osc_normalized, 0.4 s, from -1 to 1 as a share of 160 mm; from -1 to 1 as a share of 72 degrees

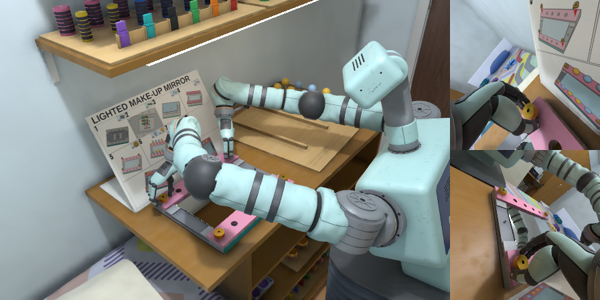R 633 -5 47, -1 1 -100, -59 81 1, 32, tips 13 17 104, 18 61 106, 3 62 105. L 652 279 48, 0 0 -100, -10 -99 0, 32, tips 13 -17 104, 18 -62 105, 3 -61 105. Base. Camera -13 802 754, 53 -64 -56, -79 -61 -5

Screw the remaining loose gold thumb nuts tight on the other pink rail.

[0.003, -0.003, 0.001, 0.003, -0.005, 0.003, 0.37, -0.008, 0.020, 0.000, -0.006, -0.035, 0.000, 0.000, -0.029, 0.000, 0.000, -0.002, 0.001, 0.000, 0.000, 0.000, 0.38, 0.001, -0.025, 0.000, 0.000, 0.029, 0.000, 0.000, 0.020, 0.000, 0.000, 0.000, 0.000]
